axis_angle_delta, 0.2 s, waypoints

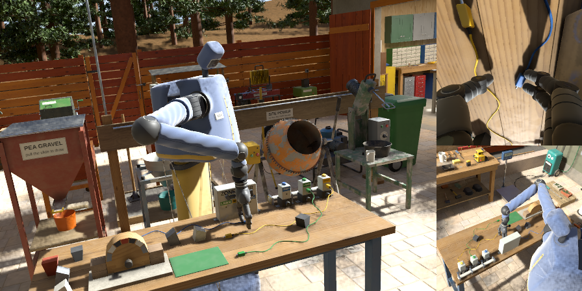R 500 -443 30, 4 4 -100, -65 76 0, 61, tips 0 -44 176, 15 40 177, -15 40 177. Base. Camera 1323 -1892 852, -53 81 -25, 85 52 -9

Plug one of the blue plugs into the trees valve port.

position: 0.0 -0.1 -0.8; gripper: 6.0; thumb: 0.0 0.2 -0.8; index: 0.0 0.0 -0.9; middle: 0.0 0.0 -0.9
base: 0.0 0.0 0.0
